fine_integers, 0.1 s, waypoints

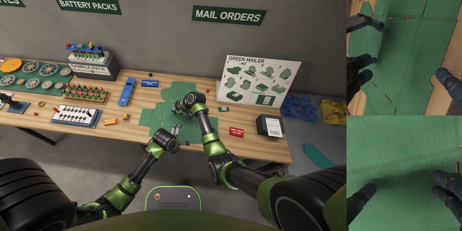R 591 -59 28, 11 -6 -99, -26 -97 3, 75, tips 0 -47 146, 12 45 147, -12 45 147. L 434 -31 74, 68 -29 -67, -71 -7 -70, 85, tips 0 52 146, 12 -50 147, -12 -50 147. Base. Head 0 60. Camera 100 0 878, 50 0 -87, 0 -100 0
59081,-5943,2768,30604,-3984,1867,7453,0,-4654,14556,1151,4508,14692,-1152,4508,14692,43361,-3131,7431,-17966,18889,-10588,8488,0,5168,14567,1152,-5030,14674,-1151,-5030,14674,0,0,0,8,10498

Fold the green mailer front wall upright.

58889,-6024,1570,30628,-3980,1923,7469,0,-4684,14555,1151,4580,14691,-1151,4580,14691,43263,-3049,7433,-18072,18866,-10586,8519,0,5117,14526,1151,-5002,14688,-1151,-5002,14688,15,43,3,114,10479
